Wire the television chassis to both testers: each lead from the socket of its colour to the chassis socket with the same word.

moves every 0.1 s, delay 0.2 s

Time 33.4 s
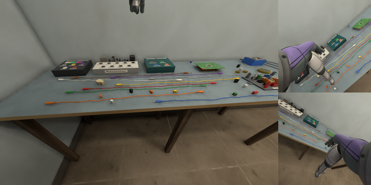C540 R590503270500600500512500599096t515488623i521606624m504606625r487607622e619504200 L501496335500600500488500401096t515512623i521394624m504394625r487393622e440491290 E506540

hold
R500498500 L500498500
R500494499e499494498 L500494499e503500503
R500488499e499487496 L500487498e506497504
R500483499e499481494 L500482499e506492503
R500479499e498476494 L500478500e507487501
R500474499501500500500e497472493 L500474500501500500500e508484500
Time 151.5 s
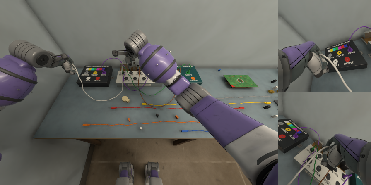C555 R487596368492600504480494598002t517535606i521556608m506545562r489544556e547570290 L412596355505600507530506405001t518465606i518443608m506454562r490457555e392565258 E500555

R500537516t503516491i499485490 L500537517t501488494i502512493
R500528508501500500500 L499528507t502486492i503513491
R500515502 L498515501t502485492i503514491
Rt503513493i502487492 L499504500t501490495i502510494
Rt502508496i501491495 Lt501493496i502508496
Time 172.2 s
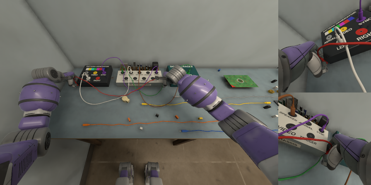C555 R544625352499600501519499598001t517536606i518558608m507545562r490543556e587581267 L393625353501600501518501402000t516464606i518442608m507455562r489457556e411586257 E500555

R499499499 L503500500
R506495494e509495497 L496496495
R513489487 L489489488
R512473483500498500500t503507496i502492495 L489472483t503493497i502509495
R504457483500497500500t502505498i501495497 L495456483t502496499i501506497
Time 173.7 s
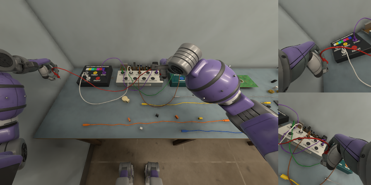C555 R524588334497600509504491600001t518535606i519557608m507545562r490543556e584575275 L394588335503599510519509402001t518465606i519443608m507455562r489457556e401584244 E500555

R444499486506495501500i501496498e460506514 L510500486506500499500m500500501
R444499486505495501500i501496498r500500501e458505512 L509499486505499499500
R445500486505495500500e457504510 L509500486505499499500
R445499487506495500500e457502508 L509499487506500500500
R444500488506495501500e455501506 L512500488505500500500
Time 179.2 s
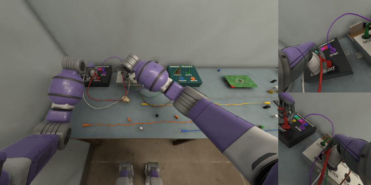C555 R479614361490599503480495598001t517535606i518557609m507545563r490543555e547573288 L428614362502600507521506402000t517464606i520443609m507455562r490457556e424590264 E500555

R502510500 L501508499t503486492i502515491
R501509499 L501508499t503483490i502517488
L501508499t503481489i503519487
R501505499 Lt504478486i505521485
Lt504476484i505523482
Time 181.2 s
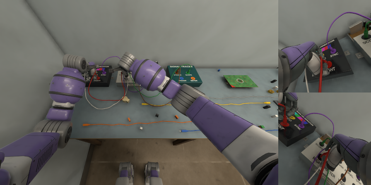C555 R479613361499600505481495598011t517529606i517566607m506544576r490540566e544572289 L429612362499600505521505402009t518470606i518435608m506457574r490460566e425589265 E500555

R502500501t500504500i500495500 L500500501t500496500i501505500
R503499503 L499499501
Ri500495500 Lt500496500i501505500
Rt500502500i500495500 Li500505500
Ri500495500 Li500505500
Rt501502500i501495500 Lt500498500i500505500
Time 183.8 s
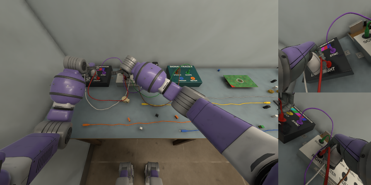C555 R482617362499600505481495598000t516543604i519552607m506544564r490542557e545573288 L428614363499600506521506402000t517464605i519446607m506456568r490459561e424589265 E500555

Rt505518487i505479485 Lt502487493i502513492
Ri505479484 Lt502486492i502514491r500500499
Rt505519486
Ri505479483m500501499r500500499 Lt503484491i503515490m500500499r500500499
R495503495t505518487i505481485m500501500r499500500
R495502495t503507494i502491493m500499503r500499503 Lt503483490i503516489
R495501495t502494500i499506499m500500506r500498508
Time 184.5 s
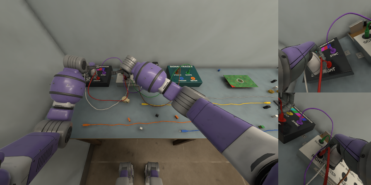C555 R482617362499600506481494598000t516543605i519551607m506545563r490543556e545573287 L428614363499600505521505402000t516464606i519446608m506456567r490458559e425589265 E500555

Rt501487503i498513501m500499506r500499507 Lt503482489i504517488m500500499r500500499
R495500496t501487504i498513501m500500505r500499506 Lt504481488i504518487
Rt502489504i498512501m500500504r500499504
Rt501496500i499507500m500500504 Lt503480487i504519486m500499499
Rt500499499
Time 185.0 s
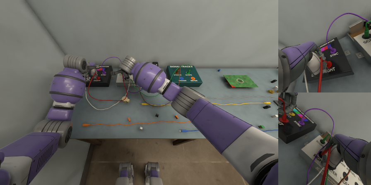C555 R481617361499600505481495598011t517529608i517566608m506544571r490540566e545574287 L429614363499600505521505402000t517464606i519446608m506456565r490458558e425589265 E500555

Rt500501499m500500504 Lt504479486i505520485r500499499
Ri500500501m500500504
R499497500 Lt504477485i505521484m500500499
R497490501i500498500
R496487501i500498500 Lt504476484i505522483r500500499
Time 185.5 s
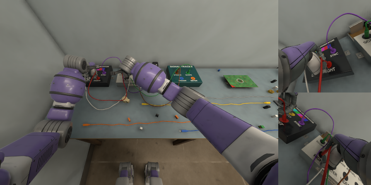C555 R480616361499600505481495598011t518530607i517568608m506544576r490540566e545573287 L429613363499600505521505402000t517464607i519446608m506455564r490457557e425589265 E500555

R497492501i501497500
R499498500m499500499 Lt505475482i506523481m500500499
Rm500500499
Rm500500498
hold
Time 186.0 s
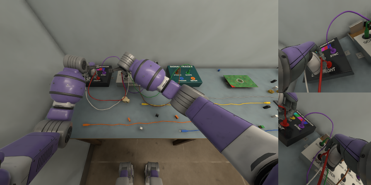C555 R479613361499600505481495598010t518530607i518565608m506544576r490540566e544572288 L429613363499600505521505402000t517464607i519446609m506455563r490457556e425589265 E500555

Ri500498500
R501501501t500504500i500494500
R502501502
Rt500504500i500494500
Ri501494500
R500500501t500502500i501494500
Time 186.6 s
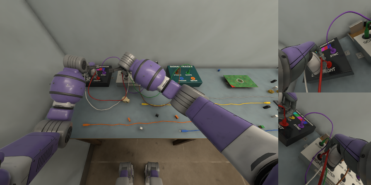C555 R480613362499600505481495598002t518534607i518558608m506544574r490540566e544572288 L429613363499600505521505402000t517464607i519446609m506455563r490457556e425589265 E500555

Rt500497499i501494499
R500501500t500503498i501495497m500500499r500500499
R500503499i501495497m500500498r500500498e503499502
R500505499t501506498r500500497
R501507498t501506497i501495497m500500498
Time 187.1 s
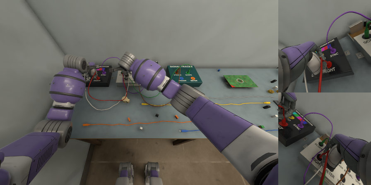C555 R480613362499600505480495598002t517533607i519554608m506544573r490540566e545572289 L429613363499600505521505402000t517464607i519446609m506455563r490457556e425589265 E500555

R501510498t501507497i501493497m500500498r500501498
R501512498m500500498r500501498
R502514498t501507497i501491497m500500498
R502515498
R501514498t501505498i501493498
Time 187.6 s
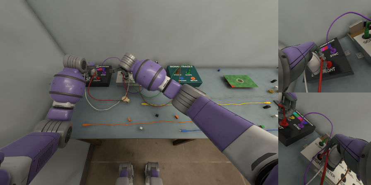C555 R480614362499600506480494598001t518534606i519556608m506544570r490541562e545572289 L429613363499600505521505402000t517464607i519446609m506455563r490457556e425589266 E500555

R501512498t500504498i500494498
R501512497
hold
R501512498
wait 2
R501509499
R501504499t501505498i501492498
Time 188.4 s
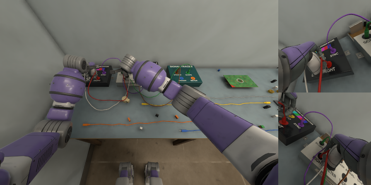C555 R480614362498600506480494598000t517534606i519556607m506544570r490541562e545572289 L429613363499600505521505402000t517463607i519446609m506455563r490457556e425589266 E500555

R500501500
R500499500t501503499i501494499
Ri501494498m500500501
R500500500t501504498r500500501
Rt500505498i501493497
Rt500506497i501493496
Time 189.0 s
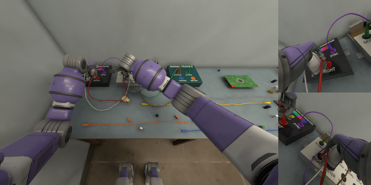C555 R480614362499600505481495598000t518534607i519555609m506543570r490541562e545572289 L429613363499600505521505402000t517464607i519446609m506455563r490457556e425589265 E500555

Rt501507497i502492496r500500499
Rt501505497i501495496r500499500 Lt504479486i505520485m500500501r500500501
Rt500501499i500501498m500500502r500499502 Lt502490495i502507493m500502504r500502505
Rt500498500i499507499m500500504r500499504 L500500500t501502499i499494498m500502506r500501505
Rt500497500i499508500m500500502 Lt501506501i499491499m500501510r500503507
Rt500496500m500500502 Lt501508502i499490500m500500503r500501506
R501500501t500498500i499504500m500500501 L500500501t500506501i499494501m500500502
R508494502m500500502 L498499500t500502499i500499500m500500502
R518485504i500502500 L495497499t500499499m500499504
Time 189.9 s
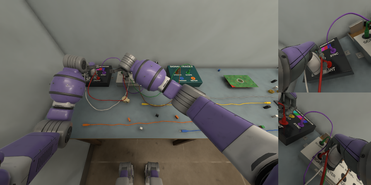C555 R480614362499600505481495598007t518531606i518563608m506543573r490540566e545572289 L429613362499600505521505402007t518469608i518437608m506457571r490460565e425589265 E500555

R522471504i500501500m499501501 L491494498t500499499m500499503
R521458503i500499500 L489493497
R527460499500500499500 L489490497
R539471494500501497500e533491502 L490486498
R549486490499502495500 L493482499
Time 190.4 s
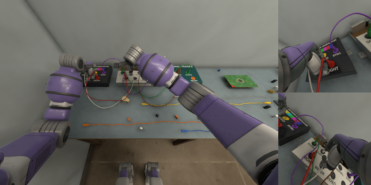C555 R491599363500600506480494598009t518531606i518564608m506544575r490540566e555568291 L424610362499600505521505402008t518469606i518437608m506456574r490460566e422588265 E500555

R555494489499503495500m501500499 L495479499
R556500488499503495500 L496479498
R556500488499502495500 L497479496499500501500
R555499488500502494500 L500481492499501503500
R553499489500502494500e539494483 L503484489499502505500
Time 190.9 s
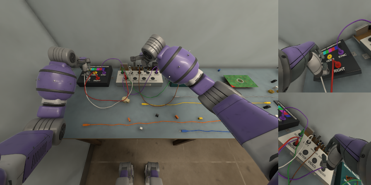C555 R515595357507600505484496599008t518531606i518563608m507544574r490540566e576568285 L422601361499600505521505402008t518469606i518437608m506456574r490460566e419585267 E500555

R555500488499503494500e540492481 L504488487498503507500
R555500488499503495500 L505492486498503507500
R555500488499502495500 L506496486498503507500
R555499489500502495500 L507497486498503507500
R554499489500502495500 L507498486498503507500
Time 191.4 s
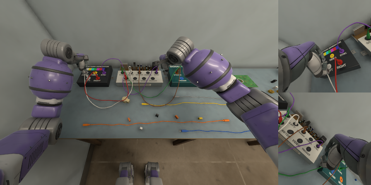C555 R544594351517599504488498599008t518531606i518563608m507544574r490540566e595565274 L423594355489599503516505401008t518469606i518437608m506456574r490460566e417585266 E500555

R554499488500502494500 L507499486498503507500
R555499488500503494500 L507500486498503506500
R555500488499503495500e529481472 L507500486498503506500
R555499489499502495500e527478472 L507500486499503507500
R554499489500502495500 L508499486499503507500
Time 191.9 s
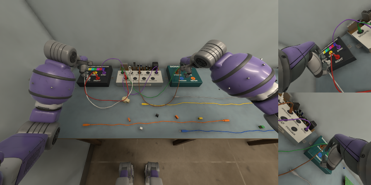C555 R572594345526596504492499600008t518531606i518563608m507544574r490540566e611558260 L426594347477597501511504401008t518469606i518437608m506456574r490460566e416586263 E500555

R554499489500503495500 L507499486498503507500
R555500488500503495500 L507500486498503507500
R555499488500502495500 L507500486498503507500
R555499488500502495500 L507499486498503506500
R554499489500502495500 L506499487498503506500
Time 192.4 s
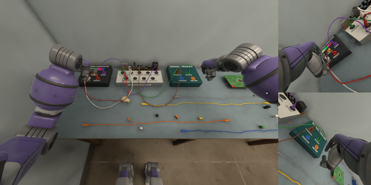C555 R603593338535594502496500600008t518531606i518563608m507544574r490540566e621547245 L429593339464593501504502400008t518469606i518437608m506456574r490460566e415587260 E500555

R554500488500503494500 L506500488499502506500
R553500488500502494500 L505500490499502505500
R552499489500502495500 L505500491499502504500
R544499491500502496500 L503499493499501503500
R536500492500502497500 L502500495499501503500
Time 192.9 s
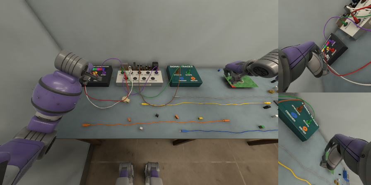C555 R628593332543590500499500600008t518531606i518563608m507544574r490540566e625536235 L432593334456590501500501400008t518469606i518437608m506456574r490460566e414587258 E500555

R521500495500501498500 L501500497
R508500498 L501500499
hold
hold
hold
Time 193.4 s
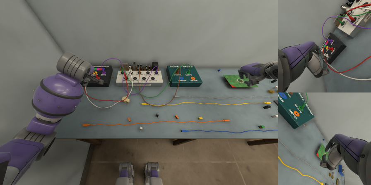C555 R641592329547588499501500600008t518531606i518563608m507544574r490540566e626533233 L432592332453588501499500400008t518469606i518437608m506456574r490460566e413587258 E500555

hold
hold
R499501501
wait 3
B500499500
B500497500
B500492500
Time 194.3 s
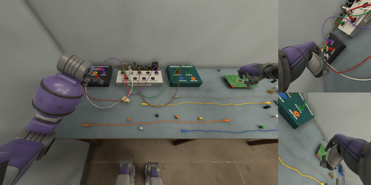C555 R641593329547588499501500600008t518531606i518563608m507544574r490540566e626533233 L433592332453588501499500400008t518469606i518437608m506456574r490460566e414587258 E500555

R501500500 B500486500
B500481500
B500477500
B500473500
B500469500
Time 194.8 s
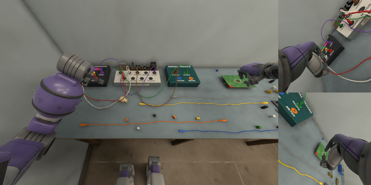C555 R641593329547588499501500600008t518531606i518563608m507544574r490540566e626533233 L432592332453588501499500400008t518469606i518437608m506456574r490460566e413587258 E500555

B500466500
B500463500
B500461500
B500461500
B500461499
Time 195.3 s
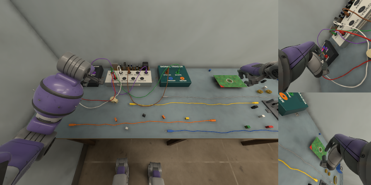C555 R641593329547588499501500600008t518531606i518563608m507544574r490540566e626533233 L433592332453588501499500400008t518469606i518437608m506456574r490460566e413587258 E500555

B500462499
B500462500
B500466500
B500468500
B501471500
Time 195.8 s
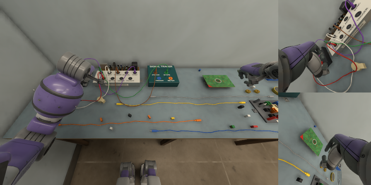C555 R641593329547588499501500600008t518531606i518563608m507544574r490540566e626533233 L432592332453588501499500400008t518469606i518437608m506456574r490460566e413587258 E500555

B501474500
B500478500
B500484500
B500489500
hold
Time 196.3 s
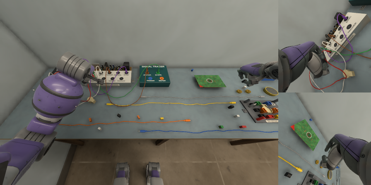C555 R641593329547588499501500600008t518531606i518563608m507544574r490540566e626533233 L432592332453588501499500400008t518469606i518437608m506456574r490460566e414587258 E500555

hold
hold
hold
hold
hold
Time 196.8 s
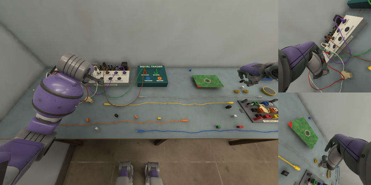C555 R641592329547588499501500600008t518531606i518563608m507544574r490540566e626533233 L433592332453588501499500400008t518469606i518437608m506456574r490460566e414587258 E500555

L502508493500502504500
L504518485501504508500
L506527477501506512500
L507531473501507515500
L510537474501508515500
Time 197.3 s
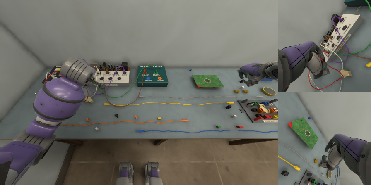C555 R641593329547588499501500600008t518531606i518563608m507544574r490540566e626533233 L433597328447584503495501400008t518469606i518437608m506456574r490460566e411589252 E500555

L513542477501508514500
L516542485501506511500
L517540493501504508500
L517535498500502505500
L513526500500501503500e510506500
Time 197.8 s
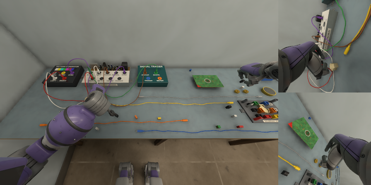C555 R641593329547588499501500600008t518531606i518563608m507544574r490540566e626533233 L440618318429569513482500402008t518469606i518437608m506456574r490460566e412593240 E500555

L507514501
hold
hold
hold
hold
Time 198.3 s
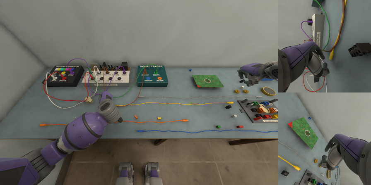C555 R641593329547588499501500600008t518531606i518563608m507544574r490540566e626533233 L443625318427567514482500402008t518469606i518437608m506456574r490460566e415595241 E500555

hold
hold
L499500500
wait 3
L502510500
L505519500
